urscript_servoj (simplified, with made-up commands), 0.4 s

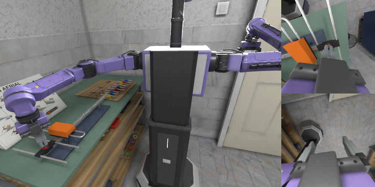R joints 80 104 127 123 -15 -144 80, 322 -442 1067, 0 0 -100, 0 -100 0, 94. L joints 92 128 -91 52 124 -108 98, -464 489 899, 0 -1 -100, -89 45 0, 3. Torso joints 705. Base. Camera -732 -41 1315, 85 28 -45, 28 -96 -5
right: servoj([1.3994, 1.8211, 2.2111, 2.1384, -0.2652, -2.5219, 1.3885])
right: rq_move(0)
left: servoj([1.5988, 2.2262, -1.5813, 0.9072, 2.1726, -1.8814, 1.7153])
left: rq_move(247)
set_torso([0.705])
set_base([0.000, 0.000, 0.0000])

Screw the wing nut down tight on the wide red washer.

right: servoj([1.3965, 1.8210, 2.2174, 2.1382, -0.2590, -2.5267, 1.3932])
left: servoj([1.6370, 2.2288, -1.6580, 0.9043, 2.2366, -1.9082, 0.7074])
left: rq_move(253)
set_torso([0.703])
set_base([0.000, 0.000, 0.0002])
